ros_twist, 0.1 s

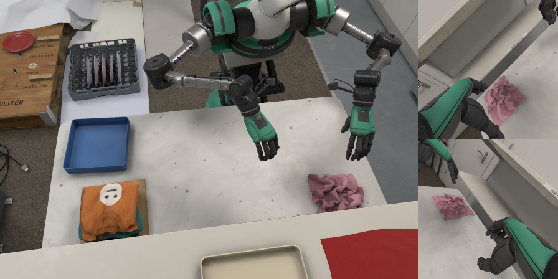R 605 -197 215, 14 4 -99, 93 33 14, 52, tips 15 13 124, 21 80 125, 4 80 125, -12 81 122, -27 83 110. L 650 91 186, 13 -5 -99, -92 36 -14, 96, tips 15 12 123, 21 -106 124, 4 -106 125, -13 -107 122, -28 -104 102. Base. Camera 1059 -524 1093, -51 16 -85, 27 96 2

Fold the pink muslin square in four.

right_twist: {linear: {x: 0.000, y: 0.000, z: 0.000}, angular: {x: 0.00, y: 0.00, z: 0.00}}
right_gripper: {position: 0.052}
right_thumb: {thumb_x: 0.000, thumb_y: 0.000, thumb_z: 0.000}
right_index: {index_x: 0.000, index_y: 0.000, index_z: 0.000}
right_middle: {middle_x: 0.000, middle_y: 0.000, middle_z: 0.000}
right_ring: {ring_x: 0.000, ring_y: 0.000, ring_z: 0.000}
right_little: {little_x: 0.000, little_y: 0.000, little_z: 0.000}
left_twist: {linear: {x: 0.000, y: 0.000, z: 0.000}, angular: {x: 0.00, y: 0.00, z: 0.00}}
left_gripper: {position: 0.096}
left_thumb: {thumb_x: 0.000, thumb_y: 0.000, thumb_z: 0.000}
left_index: {index_x: 0.000, index_y: 0.000, index_z: 0.000}
left_middle: {middle_x: 0.000, middle_y: 0.000, middle_z: 0.000}
left_ring: {ring_x: 0.000, ring_y: 0.000, ring_z: 0.000}
left_little: {little_x: 0.000, little_y: 0.000, little_z: 0.000}
cmd_vel: {linear: {x: 0.000, y: 0.155}, angular: {z: 0.04}}
